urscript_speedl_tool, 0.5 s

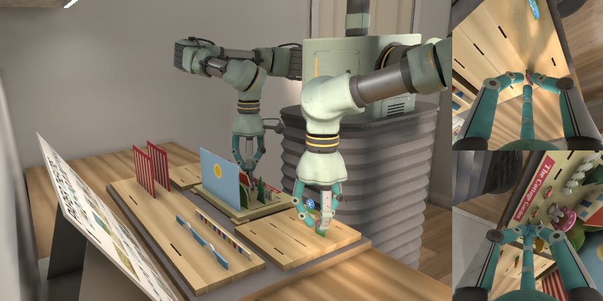R 47 326 938, -3 100 -2, -86 -4 -50, 1, tips 0 -10 147, 7 5 146, -6 5 147. L 168 346 645, -1 100 0, 86 0 51, 15, tips 0 15 146, 14 -8 146, -13 -8 147. Base. Camera 408, -1 28 96, 100 4 0

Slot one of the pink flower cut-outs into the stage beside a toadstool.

speedl(in_tool([-0.001, 0.001, 0.024, -0.16, 0.00, 0.00]), a=5) # right
rq_move(255) # right
set_thumb([0.000, 0.000, 0.000]) # right
set_index([0.000, 0.000, 0.000]) # right
set_middle([0.000, 0.000, 0.000]) # right
speedl(in_tool([0.000, 0.000, 0.000, 0.00, 0.00, 0.00]), a=5) # left
rq_move(229) # left
set_thumb([0.000, 0.000, 0.000]) # left
set_index([0.000, 0.000, 0.000]) # left
set_middle([0.000, 0.000, 0.000]) # left
set_base([0.000, 0.000, 0.000])
